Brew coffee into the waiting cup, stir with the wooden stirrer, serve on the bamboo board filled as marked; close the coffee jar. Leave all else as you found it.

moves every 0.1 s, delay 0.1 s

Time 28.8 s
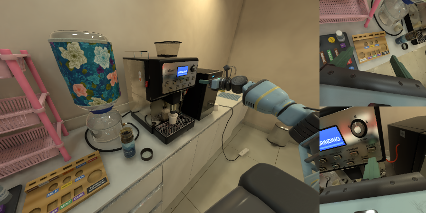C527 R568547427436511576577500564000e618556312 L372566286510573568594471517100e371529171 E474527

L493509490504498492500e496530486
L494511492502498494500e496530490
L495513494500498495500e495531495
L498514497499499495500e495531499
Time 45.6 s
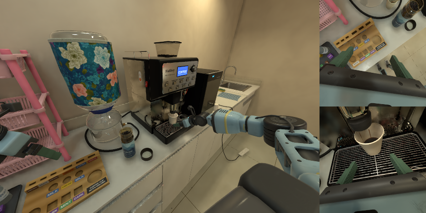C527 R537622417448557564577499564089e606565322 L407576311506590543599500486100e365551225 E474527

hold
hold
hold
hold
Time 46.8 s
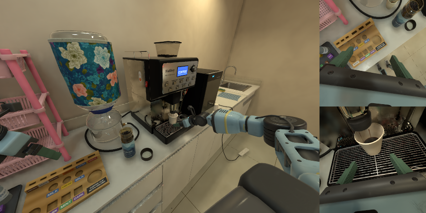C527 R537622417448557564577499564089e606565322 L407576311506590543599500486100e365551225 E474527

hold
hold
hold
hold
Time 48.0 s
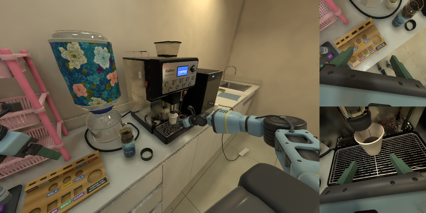C527 R537622417448557564577499564089e606565322 L407576311506590543599500486100e365551225 E474527

hold
hold
hold
hold
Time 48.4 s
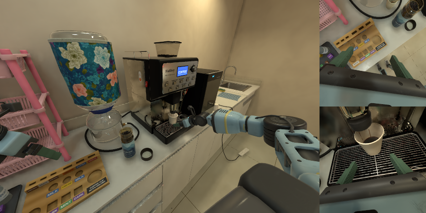C527 R537622417448557564577499564089e606565322 L407576311506590543599500486100e365551225 E474527

hold
hold
hold
hold
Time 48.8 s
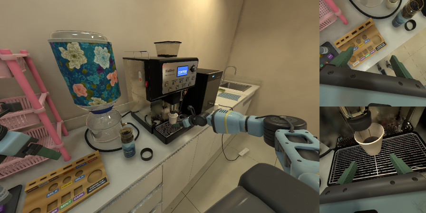C527 R537622417448557564577499564089e606565322 L407576311506590543599500486100e365551225 E474527

hold
hold
hold
hold
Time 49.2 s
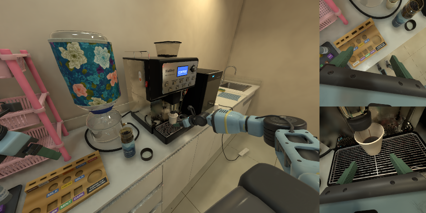C527 R537622417448557564577499564089e606565322 L407576311506590543599500486100e365551225 E474527

hold
hold
hold
hold
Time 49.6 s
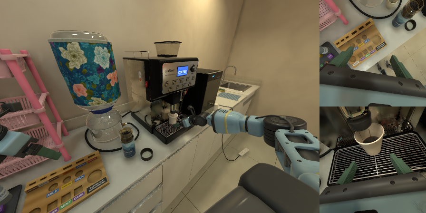C527 R537622417448557564577499564089e606565322 L407576311506590543599500486100e365551225 E474527

hold
hold
hold
hold
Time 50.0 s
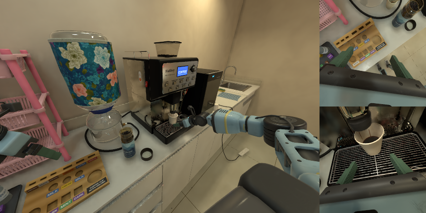C527 R537622417448557564577499564089e606565322 L407576311506590543599500486100e365551225 E474527

hold
hold
hold
hold
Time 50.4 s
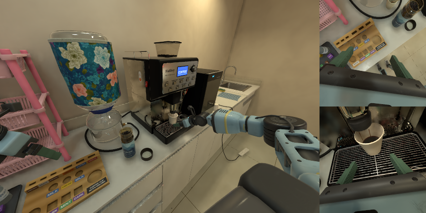C527 R537622417448557564577499564089e606565322 L407576311506590543599500486100e365551225 E474527

hold
hold
hold
hold
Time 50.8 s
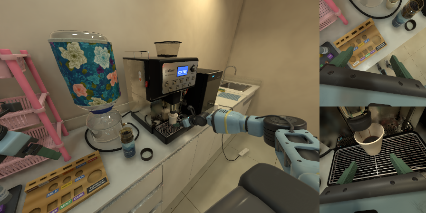C527 R537622417448557564577499564089e606565322 L407576311506590543599500486100e365551225 E474527

hold
hold
hold
hold
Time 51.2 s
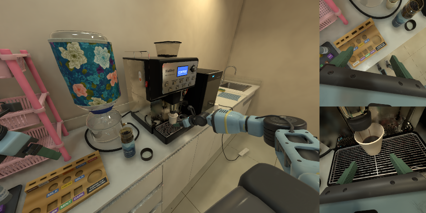C527 R537622417448557564577499564089e606565322 L407576311506590543599500486100e365551225 E474527

hold
hold
hold
hold
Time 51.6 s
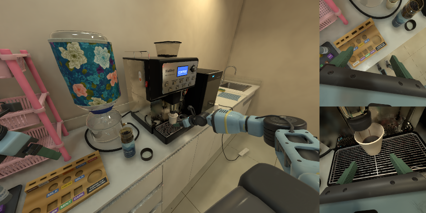C527 R537622417448557564577499564089e606565322 L407576311506590543599500486100e365551225 E474527

hold
hold
hold
hold
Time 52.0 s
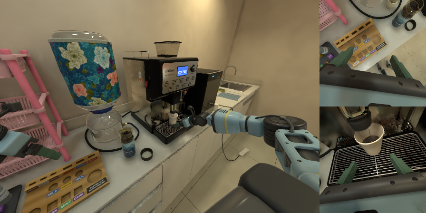C527 R537622417448557564577499564089e606565322 L407576311506590543599500486100e365551225 E474527

hold
hold
hold
hold
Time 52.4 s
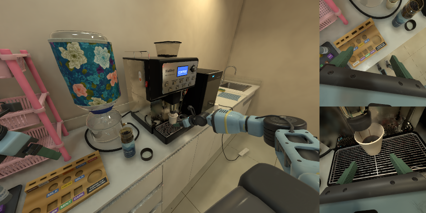C527 R537622417448557564577499564089e606565322 L407576311506590543599500486100e365551225 E474527

hold
hold
hold
hold
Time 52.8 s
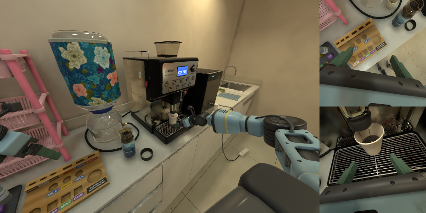C527 R537622417448557564577499564089e606565322 L407576311506590543599500486100e365551225 E474527

hold
hold
hold
hold
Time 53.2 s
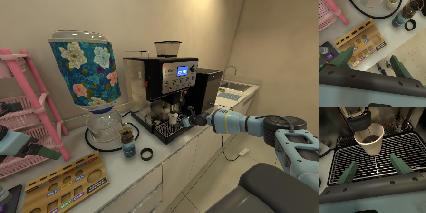C527 R537622417448557564577499564089e606565322 L407576311506590543599500486100e365551225 E474527

hold
hold
hold
hold
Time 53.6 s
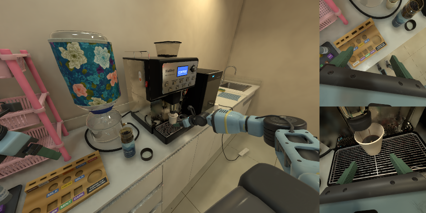C527 R537622417448557564577499564089e606565322 L407576311506590543599500486100e365551225 E474527

hold
hold
hold
hold
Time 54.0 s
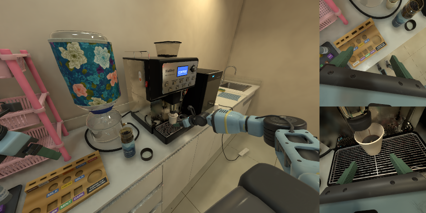C527 R537622417448557564577499564089e606565322 L407576311506590543599500486100e365551225 E474527

hold
hold
hold
hold
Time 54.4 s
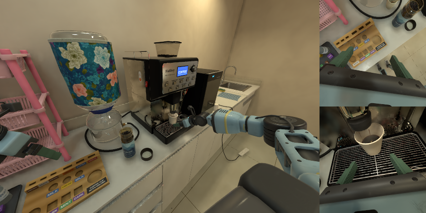C527 R537622417448557564577499564089e606565322 L407576311506590543599500486100e365551225 E474527

hold
hold
hold
R493500510499500500497
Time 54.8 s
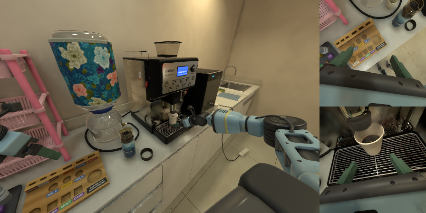C527 R537622417448557564577499564089e606565322 L407576311506590543599500486100e365551225 E474527

R487500520
R484500523499500500497
R484500522
R485500519500500500497
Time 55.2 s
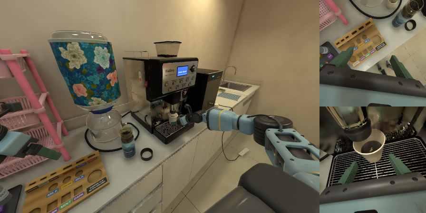C527 R531622425448558563577500564084e596568328 L407577311506590543599500486100e365551225 E474527

R487499516
R492500509
R497500503
hold
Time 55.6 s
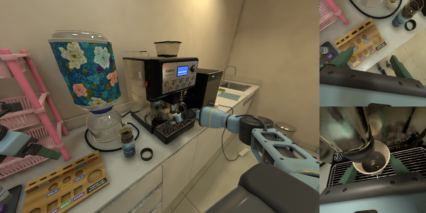C527 R527622431448558563577500564081e590570331 L407576311506590543599500486100e365551225 E474527

hold
hold
R500500500500500500497
hold
